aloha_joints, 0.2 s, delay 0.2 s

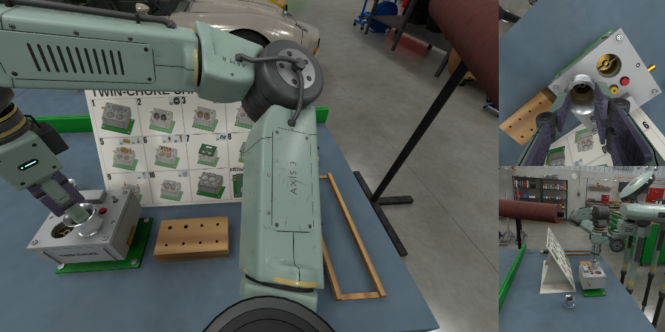R joints -2 116 -64 112 125 -101 146, 371 348 1038, 0 0 -100, 38 93 0, 30. Torso joints 602. Base. Head 13 45. Camera 236 18 1334, 69 15 -70, 22 -98 0
[-0.030, 2.031, -1.120, 1.959, 2.181, -1.766, 2.548, 0.25, 0.602, 0.000, 0.000, 0.000, 0.220, 0.781]

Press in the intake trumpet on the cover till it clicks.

[-0.029, 2.021, -1.133, 1.975, 2.169, -1.753, 2.552, 0.25, 0.602, 0.000, 0.000, 0.000, 0.219, 0.781]
